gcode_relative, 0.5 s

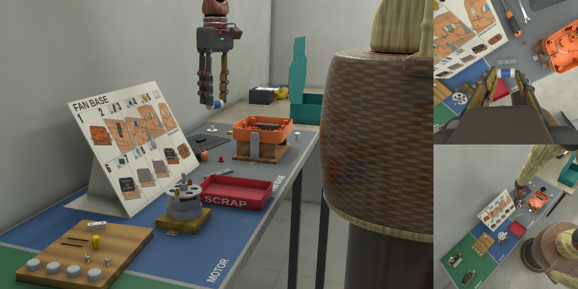R 507 -7 222, 0 1 -100, -31 -95 -1, 45. Base. Camera -88 995 414, 49 -83 -27, -86 -51 0

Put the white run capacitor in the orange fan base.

G91 G1 X-1.9 Y-118.9 Z-0.6 A0.2 B-0.2 C11.3 S35.1
